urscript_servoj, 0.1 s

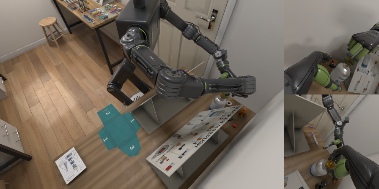R joints 101 50 -115 78 138 -61 -75, 518 -241 163, 0 0 -100, 6 100 0, 22, tips 15 28 124, 24 64 125, 6 66 125, -10 43 56, -22 42 51. L joints 50 9 -63 67 92 -28 26, 534 -171 113, -30 -86 -42, -94 33 -1, 92, tips 15 7 124, 21 -101 125, 4 -100 125, -12 -101 122, -28 -101 104. Torso joints 435. Base. Camera 297 -790 825, -24 55 -80, 96 27 -9
servoj([1.7715, 0.8682, -2.0055, 1.3658, 2.4004, -1.0696, -1.3131]) # right
rq_move(196) # right
set_thumb([0.015, 0.028, 0.124]) # right
set_index([0.024, 0.064, 0.125]) # right
set_middle([0.006, 0.066, 0.125]) # right
set_ring([-0.010, 0.043, 0.056]) # right
set_little([-0.022, 0.042, 0.051]) # right
servoj([0.8769, 0.1517, -1.1012, 1.1765, 1.5980, -0.4837, 0.4479]) # left
rq_move(9) # left
set_thumb([0.015, 0.007, 0.124]) # left
set_index([0.021, -0.101, 0.125]) # left
set_middle([0.004, -0.100, 0.125]) # left
set_ring([-0.012, -0.101, 0.122]) # left
set_little([-0.028, -0.101, 0.104]) # left
set_torso([0.435])
set_base([0.000, 0.000, 0.0000])

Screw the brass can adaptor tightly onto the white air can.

servoj([1.7713, 0.8666, -2.0047, 1.3634, 2.4021, -1.0726, -1.3120]) # right
rq_move(234) # right
set_thumb([0.015, 0.041, 0.121]) # right
set_index([0.023, 0.057, 0.123]) # right
set_middle([0.006, 0.060, 0.123]) # right
set_little([-0.021, 0.041, 0.051]) # right
servoj([0.8724, 0.0926, -1.0979, 1.1030, 1.6066, -0.4776, 0.4155]) # left
rq_move(10) # left
set_ring([-0.013, -0.101, 0.122]) # left
set_base([0.000, 0.000, -0.0001])
